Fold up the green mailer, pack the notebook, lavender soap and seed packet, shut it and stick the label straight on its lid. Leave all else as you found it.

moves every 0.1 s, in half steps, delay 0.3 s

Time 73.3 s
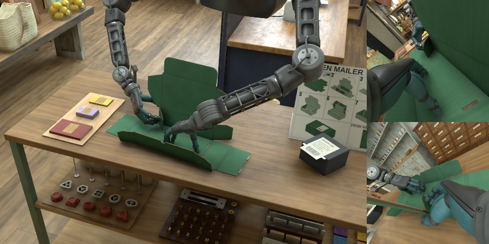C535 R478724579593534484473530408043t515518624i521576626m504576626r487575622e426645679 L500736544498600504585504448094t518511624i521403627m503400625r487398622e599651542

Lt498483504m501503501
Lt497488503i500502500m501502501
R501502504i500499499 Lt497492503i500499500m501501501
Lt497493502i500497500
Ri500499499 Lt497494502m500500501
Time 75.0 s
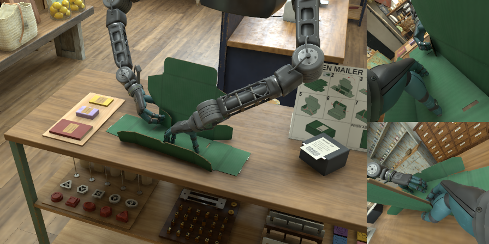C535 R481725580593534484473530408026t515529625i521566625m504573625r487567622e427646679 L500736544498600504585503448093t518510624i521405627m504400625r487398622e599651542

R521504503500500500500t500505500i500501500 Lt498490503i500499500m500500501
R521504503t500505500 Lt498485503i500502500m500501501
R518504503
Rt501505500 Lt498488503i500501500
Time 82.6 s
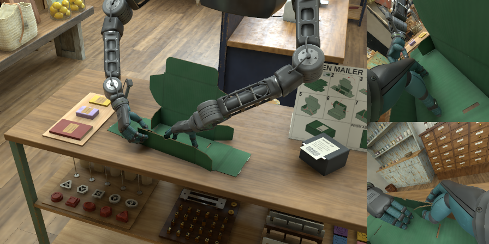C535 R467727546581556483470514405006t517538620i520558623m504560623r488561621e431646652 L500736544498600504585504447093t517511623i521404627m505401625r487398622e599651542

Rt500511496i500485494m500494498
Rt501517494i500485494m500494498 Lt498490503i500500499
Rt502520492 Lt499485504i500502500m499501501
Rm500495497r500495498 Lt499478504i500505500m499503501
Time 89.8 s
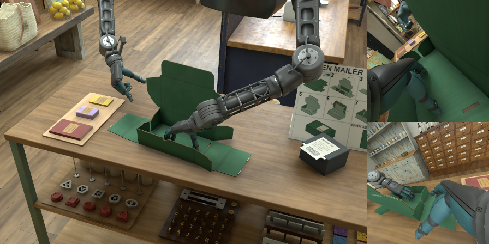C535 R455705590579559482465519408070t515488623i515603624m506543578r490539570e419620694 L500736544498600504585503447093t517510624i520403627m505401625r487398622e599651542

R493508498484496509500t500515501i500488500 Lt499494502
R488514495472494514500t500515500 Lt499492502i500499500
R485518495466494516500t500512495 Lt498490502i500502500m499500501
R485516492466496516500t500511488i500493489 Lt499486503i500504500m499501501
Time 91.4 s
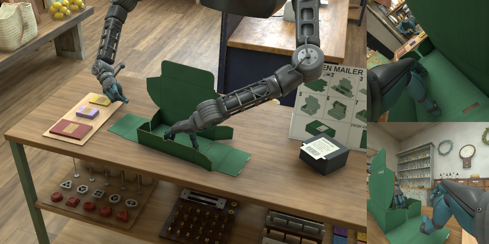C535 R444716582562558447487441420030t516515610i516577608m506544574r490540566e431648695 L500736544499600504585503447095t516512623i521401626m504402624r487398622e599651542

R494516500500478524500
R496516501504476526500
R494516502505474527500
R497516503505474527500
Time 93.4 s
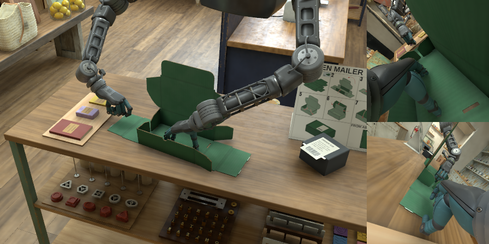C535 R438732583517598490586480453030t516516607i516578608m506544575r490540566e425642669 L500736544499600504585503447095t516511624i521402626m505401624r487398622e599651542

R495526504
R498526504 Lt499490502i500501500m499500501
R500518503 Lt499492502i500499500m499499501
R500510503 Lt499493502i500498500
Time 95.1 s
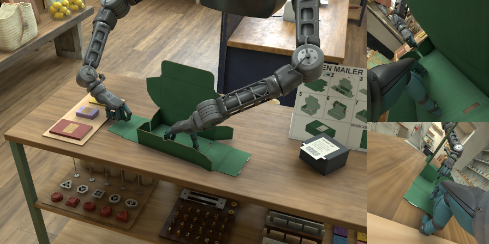C535 R437738583517598490586481453031t516515607i516578608m506544575r490540566e427645667 L500736544499600504585503447095t516511623i521401626m505402624r487398622e599651542

R519502494 Lt499487503i500503501
R520500493 Lt499490502i500501500m499499501
R514492495 Lt499488503i500501501m499500501
R509484498 Lt499489502i500501500
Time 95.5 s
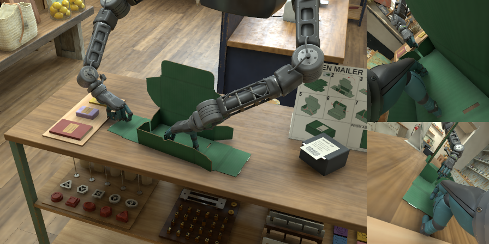C535 R439738582517598490586480453031t515515607i516578608m506544575r490540566e427645666 L500736544499600504585503447094t516511623i521402626m505402624r487398622e599651542

R506476500 Lt499491502i500499500
R506478500t501501500 Lt499492502i500499499m499499501
R506486500t501502499 Lt499487503i500500499m499500501
Lt499489503i500499499
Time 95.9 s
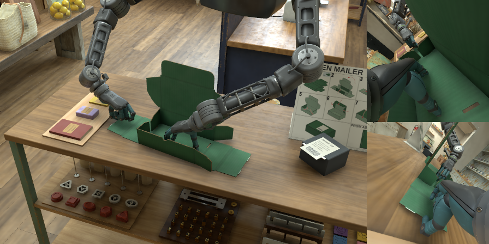C535 R441736581517598490586480453032t515514607i516578608m506544575r490540566e426644666 L500736544499600504585503447094t516511623i521404627m505401624r487398622e599651542

Lt499491502i500497499m499499501
Rt500502499 Lt499493502
R506498500 Lt499489503i500498499
R510488499 Lt499483504i500502500m499501501
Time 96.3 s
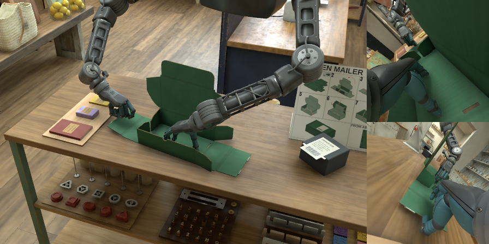C535 R441733581517598490586480453031t516515607i516578608m506544575r490540566e425643668 L500736544498600504585503447093t516511623i521405627m505402624r487398622e599651542

R514478495 Lt499478504i500505500m500502501
R519474494 Lt499481504i500503500
R522474492 Lt499485503i500499499m499501501
R516476494t500499500 Lt499489503i500497499m499501501
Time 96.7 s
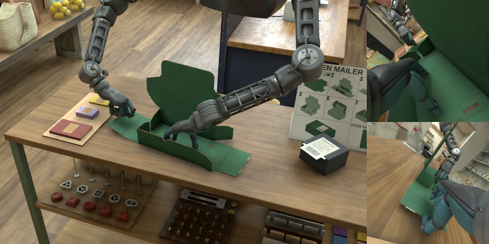C535 R442731581517598490586480453031t516515607i516578608m506544575r490540566e425642668 L500736544498600504585504447092t516511623i521406627m505402625r487398622e599651542

R514482495 Li500496499
R509492498 Li500497499
R503498500 Li500497499
R500500503 Lt499490502i500497499
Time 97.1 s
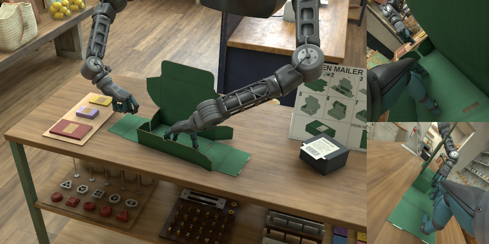C535 R446726578517598490586480453029t516517607i516578608m506544575r490540566e424639669 L500736544499600504585503447091t516510624i521408628m505401625r487398622e599651542

Lm499500501
hold
Li500496499
Lt499492502i500495498
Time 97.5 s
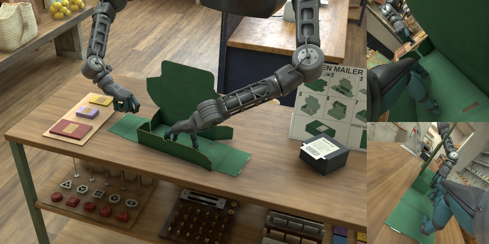C535 R447725578517598490586480453030t516516607i516578608m506544575r490540566e423639669 L500736544499600504585503447091t516510624i520407628m505401625r487398622e599651542

Lt499493502m499499501
R495506507 Lt499495501i500494498
R478520517
R461534526 Lt499493502i501495499
R461540526
R470540521 Lt499494501i500494498
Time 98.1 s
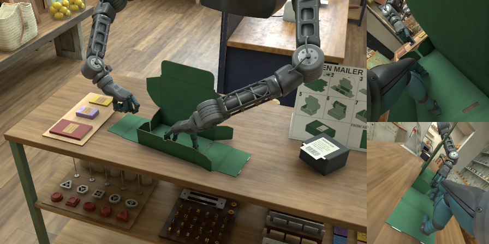C535 R446726579517598490586480453030t516516607i516578608m506544575r490540566e423639669 L500736544498600504585503447092t516511624i520407628m505401625r487398622e599651542

R485536513 Lt499494502i500497499
R497532505 Lt499489503i500501500m499500501
R503524500 Lt499485504i500502500m499501501
R503516500 Lt499489503i500499500m500500501
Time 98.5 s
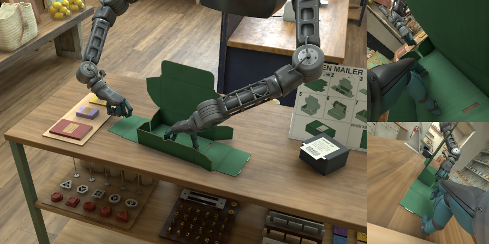C535 R438734583518598490586480453030t516516607i516578608m506544575r490540566e425642669 L500736544498600504585503447094t516511623i521403627m505401625r487398622e599651542

Lt499489503
R504502502
R510500499 Lt499490502
R516500494
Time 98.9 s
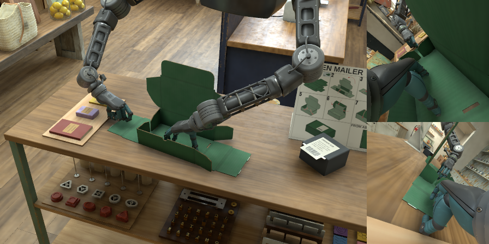C535 R439738582517598490586480453030t516516607i516578608m506544575r490540566e427645666 L500736544498600504585504447092t516510624i521405627m505401625r487398622e599651542

R518500493 Lt499490502
R514496495 Lt499491502i500499499
R508490501 Lt499493502i500498499m499499501
R504484502 Lt499494502i500497499
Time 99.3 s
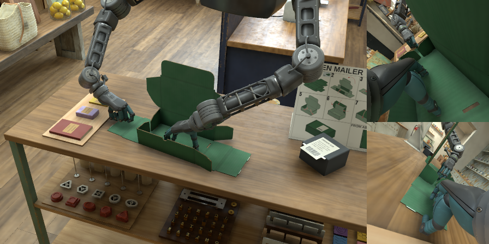C535 R441738581517598490586480453030t516516607i516578608m506544575r490540566e427645666 L500736544499600504585503447093t516510624i521404627m505401625r487398622e599651542

R503480503
R504480502
Lt499489503i500499500m499500501
Lt499483503i500502500m499502501
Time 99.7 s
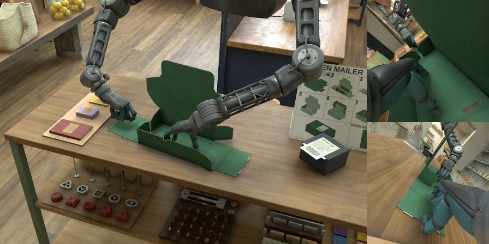C535 R443735581517598490586480453030t516516607i516578608m506544575r490540566e426644667 L500736544498600504585503447092t516510624i521405627m505401625r487398622e599651542

hold
R500500503 Lt499486503i500501500m499501501
Lt499488503i500499500
Lt499491502i500498499m499500500
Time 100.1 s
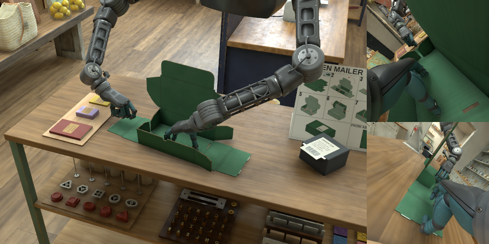C535 R443733580517598490586480453030t516516607i516578608m506544575r490540566e425643668 L500736544498600504585503447092t516510624i521405627m505401625r487398622e599651542

Lt499493501i500497499
R497500503 Lt499494502
Lt499495501i500496499m499499501
R501500502
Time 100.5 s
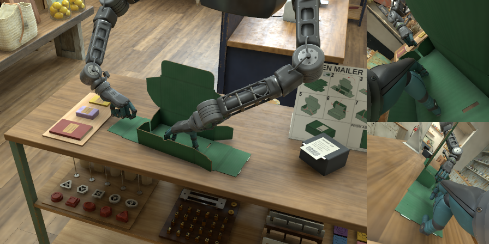C535 R443733580517598490586480453030t516516607i516578608m506544575r490540566e425643668 L500736544499600504585503447092t516510624i521405627m505401625r487398622e599651542

Lt499495501
Lt499495501m499498501
R488504511 Li500499500
R473508518 Lt499495502
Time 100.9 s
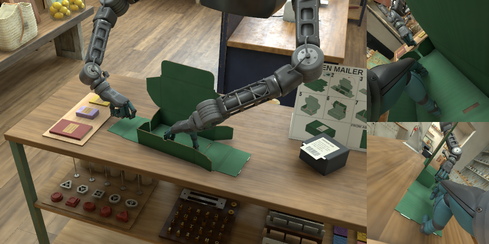C535 R443733580517598490586480453030t516516607i516578608m506544575r490540566e425643667 L500736544499600503585503447095t516511623i521401626m505402624r487398622e599651542

R473514518
R485520510
R497520503 Lt500496501
R503516500
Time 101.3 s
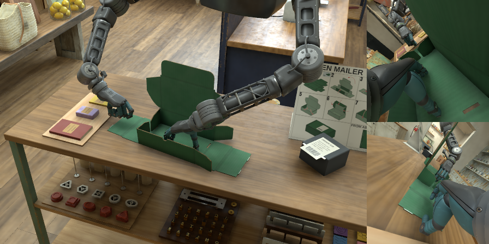C535 R439734582517598490586480453030t516516607i516578608m506544575r490540566e425643668 L500736544499600504585503447096t515511623i521399626m504402624r487398622e599651542

R504512502
hold
R504504502
R511502498
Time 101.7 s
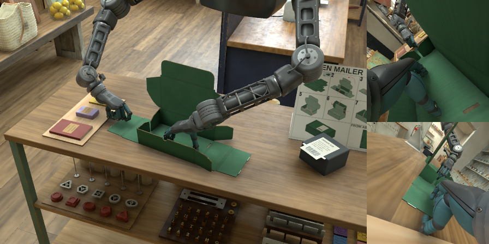C535 R438738582517598490586480453030t516516607i516578608m506544575r490540566e427645666 L500736544499600504585503447096t516512623i521399626m504402624r487398622e599651542

R517502495
R516500494
R510500496
hold
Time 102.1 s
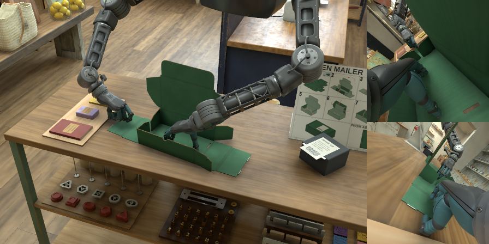C535 R440738582517598490586480453030t516516607i516578608m506544575r490540566e427645666 L500736544499600504585503447096t516512623i521399626m504402624r487398622e599651542

hold
R501502504
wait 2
R503502503
hold
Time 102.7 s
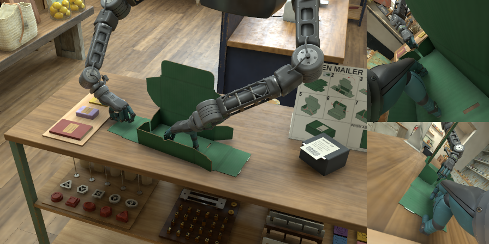C535 R441738581517598490586480453030t516516607i516578608m506544575r490540566e427645666 L500736544499600504585503447096t516512623i521399626m504402624r487398622e599651542

hold
R503508503
R503512503
R503512503
hold
R505510503t499498501
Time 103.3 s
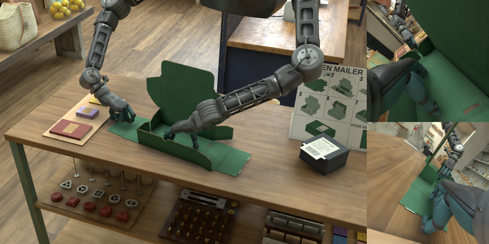C535 R441739581517598490586480453030t516516607i516578608m506544575r490540566e427646666 L499736544498600504585503447096t516512623i521399626m504402624r487398622e599651542

hold
R505510503500498497500
Rt499498501
hold
R505510503t498497501
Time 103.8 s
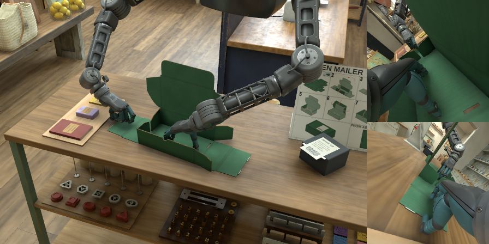C535 R441739581517598490586480453029t517517607i516578608m506544575r490540566e427646666 L499736544498600504585503447096t516512623i521399626m505403624r487398622e599651542

R504502505501500502500
R501494504504500505500
R491492508503500503500
R484496509t500500499
R489504509t501501499
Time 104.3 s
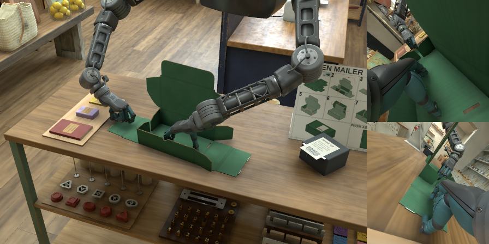C535 R441738581516598490586481453030t516516607i516578608m506544575r490540566e427645666 L499736544498600504585503447096t516512623i521399626m505402624r487398622e599651542

R498510504
R501512502
R501510502
R501506504
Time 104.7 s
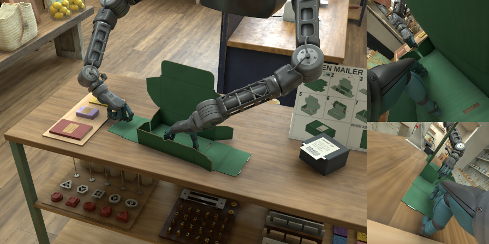C535 R439738582515599492586483453031t515515607i516578608m506544575r490540566e426644666 L500736544499600504585503447096t516512623i521399626m504402624r487398622e599651542

R501504504
R504504502
R510504499
R513504497
R513504497 L512526505
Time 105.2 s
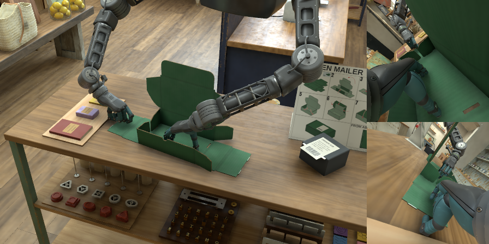C535 R439739582515599492586483453030t516516607i516578608m506544575r490540566e427645665 L500736544499600504585503447096t516512623i521399626m504402624r487398622e599651542

R510504499
hold
hold
hold
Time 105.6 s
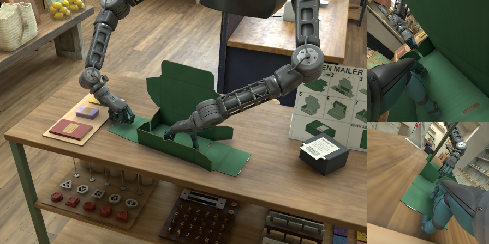C535 R440739581514599492586483453031t516515607i516578608m506544575r490540566e427645665 L499736544499600504585503447096t516512623i521399626m504402624r487398622e599651542

R507504502
R508502501
R508494501
R508486501t500501500
R508480501
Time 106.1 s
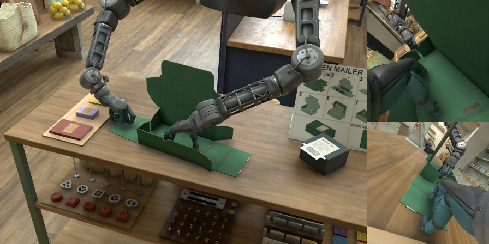C535 R441739581514599492586483452031t516515607i516578608m506544575r490540566e427645665 L499736544499600504585503447096t516512623i521399626m504402624r487398622e599651542

R508478501
Rt501502499
R506496500
hold
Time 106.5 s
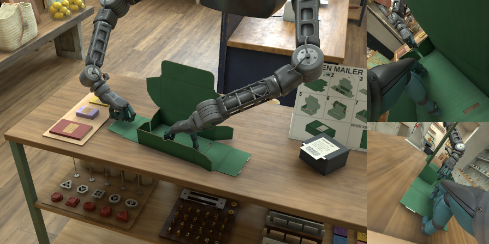C535 R441736581514599492586483453032t515514608i516578608m506544575r490540566e426644666 L499736544498600504585503447096t516512623i521399626m504402624r487398622e599651542

Rt501502499
R508500501
R513502499t500502499
R517500498
R520490496
R523480493t500503498
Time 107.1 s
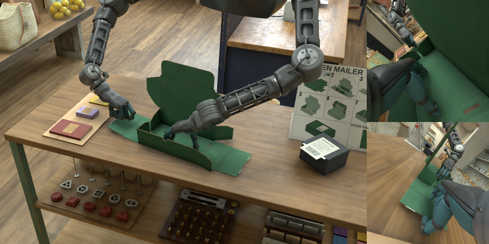C535 R441735581514599492586483453031t516515607i516578608m506544575r490540566e426643667 L499736544498600504585503447096t516512623i521399626m505402624r487398622e599651542

R526476490
R529476491t500504498
R533480489t500504498
R533484489
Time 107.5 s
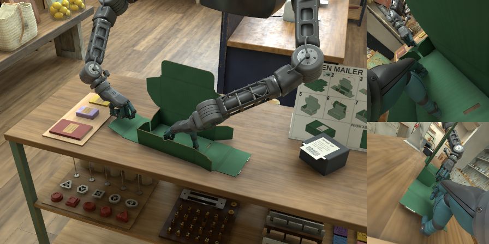C535 R442732580514599492586484452032t516514608i516578608m506544575r490540566e425642667 L499736544498600504585503447096t516513623i521399626m505403624r487398622e599651542

R530494492
hold
hold
Rt499503499
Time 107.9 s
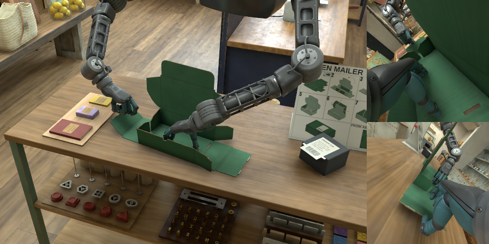C535 R445727579514599492586484452031t516515607i516578608m506544575r490540566e423639668 L499736544498600504585504447096t516513623i521399626m505404624r487398622e599651542

hold
hold
R499516508498498494500t499502499
R483524517
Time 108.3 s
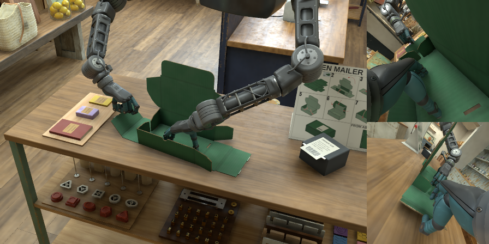C535 R445726578513599492586484452030t517516607i516578608m506544575r490540566e423639668 L499736544498600504585504447096t516513623i521399626m505403624r487398622e599651542

R476532521498500494500t499501499
R475532517t500499500
R485536510501500502500t500498501
R500540503t501497501
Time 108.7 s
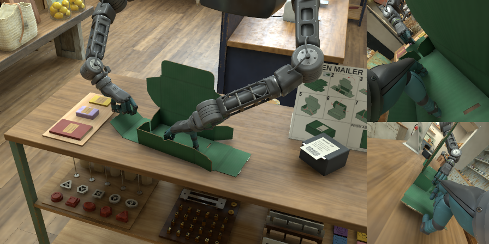C535 R444728580515598491586482453028t516518606i516578608m506544575r490540566e424640669 L499736544498600504585503447096t516512623i521399626m504402624r487398622e599651542

R517530495500500500500t500498501
R523512490498500494500
R523492490491500484500
R526478490486500475500
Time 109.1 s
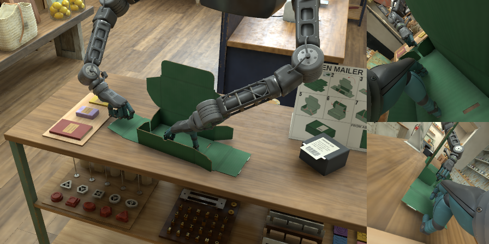C535 R440736581516598491586482453029t516517607i516578608m506544575r490540566e426644667 L500736544499600504585503447096t515512623i521399626m504402624r487398622e599651542

R519468494485500471500
R513460497484500469500
R516456494483498472500
R520452493485500473500t500501499
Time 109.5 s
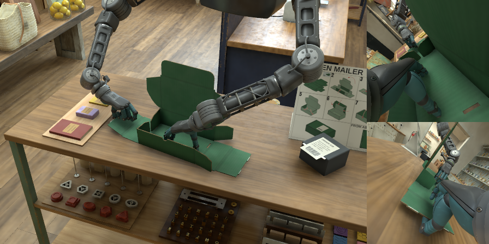C535 R445735579526595485584470454031t516515607i516578608m506544575r490540566e428647666 L500736544499600504585503447096t515511623i521399626m504402625r487398622e599651542

R525450489489500478500
R529452488492500485500e494492505
R534454484494500490500
R538458483496500493500
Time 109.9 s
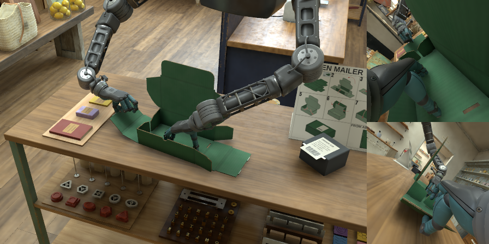C535 R449725577545585474575448459031t516515607i516578608m506544575r490540566e429649668 L500736544499600504585503447096t516512623i521399626m504402624r487398622e599651542

R541462480
R544466477
R548472476
R551478474503500503500t500499500
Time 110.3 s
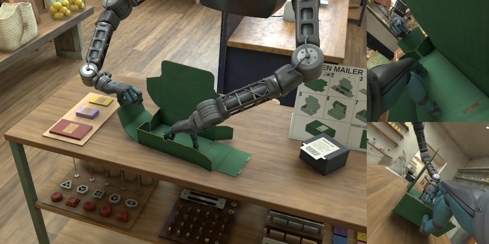C535 R456714573553580470570440462030t516516607i516578608m506544575r490540566e428647669 L500736544498600504585503447096t515512623i521399626m504402624r487398622e599651542

R551484474502500506500
R550490475504500507500
R547498478504500507500
R543504479504500507500
